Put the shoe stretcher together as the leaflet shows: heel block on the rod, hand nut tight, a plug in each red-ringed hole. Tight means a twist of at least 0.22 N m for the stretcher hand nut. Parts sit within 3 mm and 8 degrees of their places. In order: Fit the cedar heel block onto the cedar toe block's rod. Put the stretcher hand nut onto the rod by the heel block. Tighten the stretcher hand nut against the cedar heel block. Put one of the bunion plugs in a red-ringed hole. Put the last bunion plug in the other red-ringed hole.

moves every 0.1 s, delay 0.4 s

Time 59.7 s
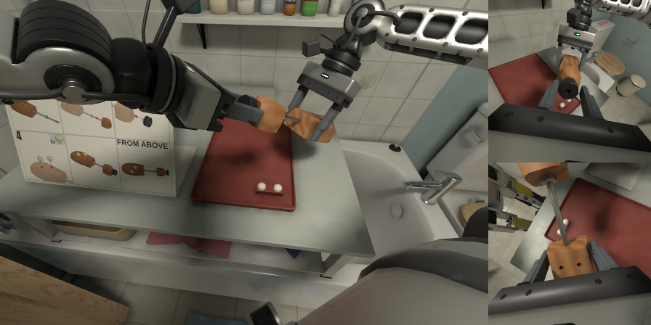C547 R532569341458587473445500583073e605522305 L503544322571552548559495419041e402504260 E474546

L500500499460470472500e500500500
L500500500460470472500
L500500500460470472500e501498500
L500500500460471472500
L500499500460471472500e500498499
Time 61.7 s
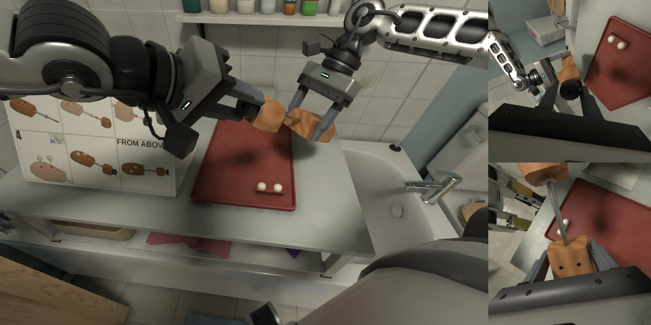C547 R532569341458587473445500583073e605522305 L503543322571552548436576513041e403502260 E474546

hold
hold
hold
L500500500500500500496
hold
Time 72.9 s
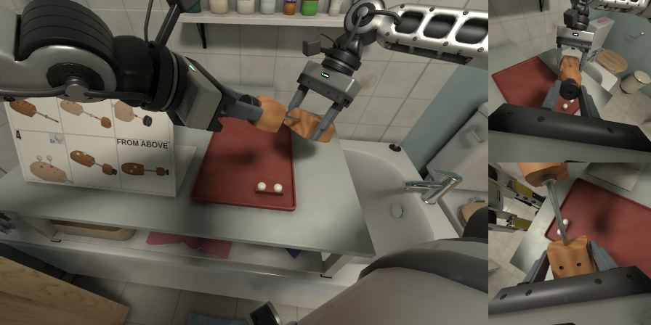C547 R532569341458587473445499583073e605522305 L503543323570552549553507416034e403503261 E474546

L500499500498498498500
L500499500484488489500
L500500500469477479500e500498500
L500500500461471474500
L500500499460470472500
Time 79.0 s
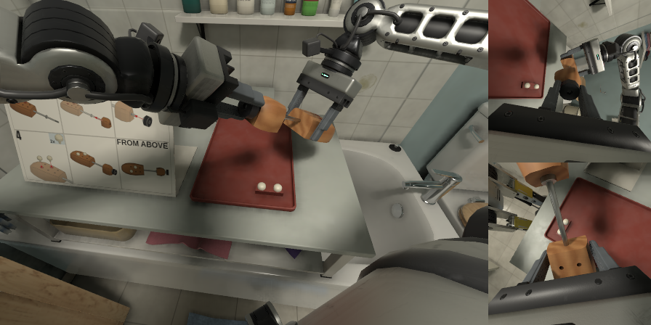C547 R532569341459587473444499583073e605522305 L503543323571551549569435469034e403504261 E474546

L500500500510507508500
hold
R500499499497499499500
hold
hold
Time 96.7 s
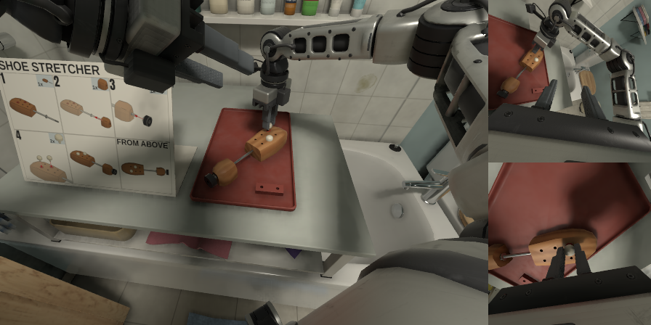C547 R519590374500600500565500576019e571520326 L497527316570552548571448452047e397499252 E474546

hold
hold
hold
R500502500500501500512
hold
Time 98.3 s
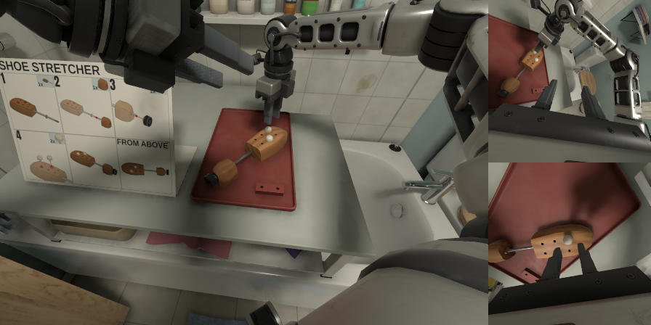C547 R522582374500600500565500576031e573517325 L497527316570552548571448452047e397499252 E474546

hold
hold
hold
R500500500
hold
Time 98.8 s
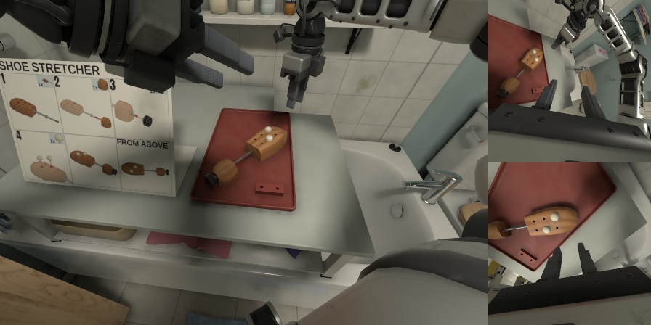C547 R535569371499600500565500576031e585513319 L497527316570552548571448452047e397499252 E474546

hold
hold
hold
hold
hold
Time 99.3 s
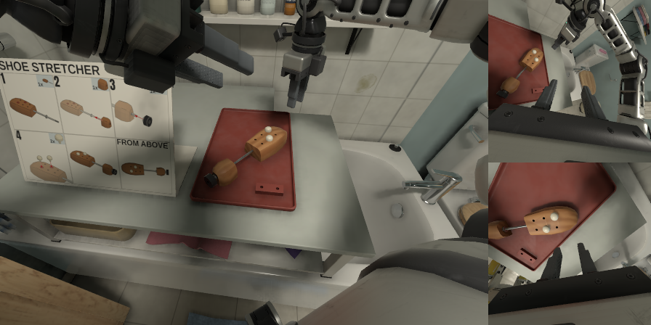C547 R535569371500600500565500576031e585513319 L497527316570552548571448452047e397499252 E474546

hold
hold
hold
hold
hold
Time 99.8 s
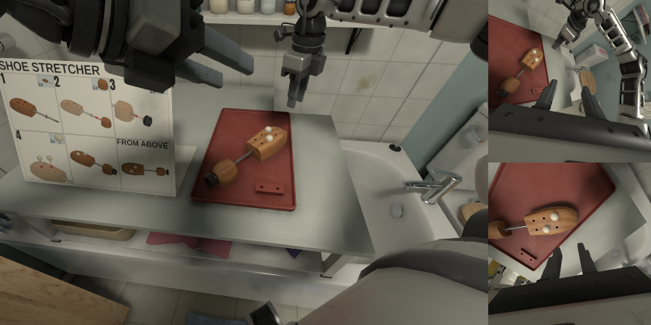C547 R535569371500600500565500576031e585513319 L497527316570552548571448452047e397499252 E474546

done
